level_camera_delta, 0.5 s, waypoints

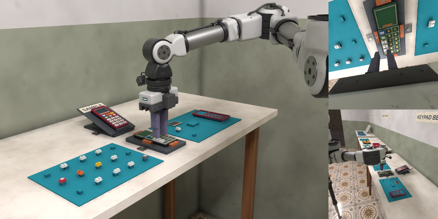R -17 333 894, 1 100 0, 64 0 77, 20. Base. Camera 386, 0 29 96, 100 1 0

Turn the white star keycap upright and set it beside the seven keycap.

R416496371500496500500
